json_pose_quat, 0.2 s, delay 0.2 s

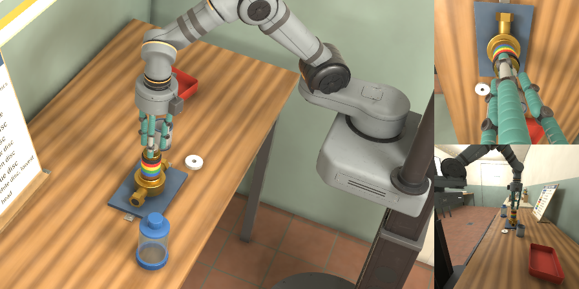R 554 240 163, -1 0 -100, 69 72 0, 39. Camera 17 1475 1394, 21 -71 -67, -92 -38 12
{"arm": {"position": [0.554, 0.240, 0.163], "rotation": [0.003, -0.375, -0.927, 0.000], "gripper": 0.039}}

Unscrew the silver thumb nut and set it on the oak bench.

{"arm": {"position": [0.554, 0.240, 0.164], "rotation": [0.002, -0.765, -0.644, 0.001]}}
